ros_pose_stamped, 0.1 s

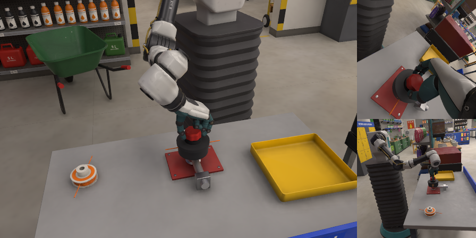R 482 -345 117, 0 0 -100, -2 100 0, 44, tips 16 16 125, 25 74 125, 5 75 125, -10 43 57, -22 41 52. Base. Camera 1110 -629 638, -77 29 -56, 38 93 -3
pose: {position: {x: 0.4815, y: -0.3454, z: 0.1168}, orientation: {x: -0.012, y: 1.000, z: 0.002, w: 0.000}}
gripper: {position: 0.0438}
thumb: {thumb_x: 0.0159, thumb_y: 0.0159, thumb_z: 0.1245}
index: {index_x: 0.0248, index_y: 0.0743, index_z: 0.1253}
middle: {middle_x: 0.0049, middle_y: 0.0750, middle_z: 0.1252}
ring: {ring_x: -0.0098, ring_y: 0.0427, ring_z: 0.0568}
little: {little_x: -0.0221, little_y: 0.0412, little_z: 0.0515}
base: {forward: 0.0000, left: 0.0000, turn_left: 0.000}

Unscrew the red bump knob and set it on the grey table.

pose: {position: {x: 0.4819, y: -0.3463, z: 0.1158}, orientation: {x: 0.174, y: 0.985, z: -0.002, w: -0.001}}
gripper: {position: 0.0547}
thumb: {thumb_x: 0.0161, thumb_y: 0.0112, thumb_z: 0.1245}
index: {index_x: 0.0238, index_y: 0.0803, index_z: 0.1253}
middle: {middle_x: 0.0059, middle_y: 0.0810, middle_z: 0.1251}
ring: {ring_x: -0.0098, ring_y: 0.0407, ring_z: 0.0598}
little: {little_x: -0.0211, little_y: 0.0402, little_z: 0.0555}
base: {forward: 0.0000, left: -0.0001, turn_left: 0.000}
